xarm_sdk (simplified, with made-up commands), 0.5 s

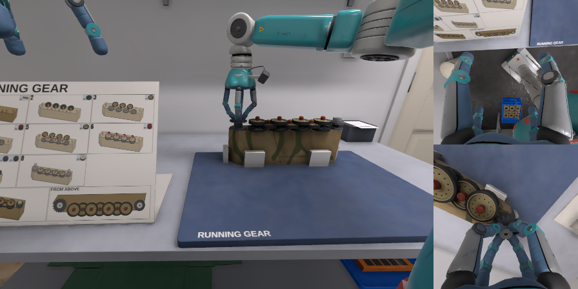R 486 -469 969, 0 1 -100, 83 56 1, 16, tips 0 -14 123, 15 0 123, 0 15 123, -15 0 123. L 416 -52 1112, 0 0 -100, 0 -100 0, 126, tips 0 73 123, 73 0 123, 0 -73 123, -73 0 123. Base. Head -43 21. Camera 145 -64 1078, 68 -64 -36, -68 -73 0
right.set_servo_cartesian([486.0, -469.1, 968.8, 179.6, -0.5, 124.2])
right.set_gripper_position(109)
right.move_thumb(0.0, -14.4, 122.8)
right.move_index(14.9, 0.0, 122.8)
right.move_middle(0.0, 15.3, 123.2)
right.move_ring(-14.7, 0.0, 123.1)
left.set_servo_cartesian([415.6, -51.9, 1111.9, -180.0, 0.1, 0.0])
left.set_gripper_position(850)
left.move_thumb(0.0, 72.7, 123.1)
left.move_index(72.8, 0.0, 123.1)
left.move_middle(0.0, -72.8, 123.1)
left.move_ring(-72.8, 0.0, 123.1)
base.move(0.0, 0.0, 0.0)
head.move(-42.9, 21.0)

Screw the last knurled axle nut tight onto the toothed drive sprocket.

right.set_servo_cartesian([485.3, -469.1, 969.2, 179.1, 0.0, 156.7])
right.set_gripper_position(164)
right.move_thumb(0.0, -18.1, 122.2)
right.move_index(18.5, 0.0, 122.2)
right.move_middle(0.0, 18.8, 122.6)
right.move_ring(-18.5, 0.0, 122.6)
left.set_servo_cartesian([415.6, -51.6, 1112.0, -180.0, 0.0, 0.0])
base.move(-0.1, -0.1, 0.0)
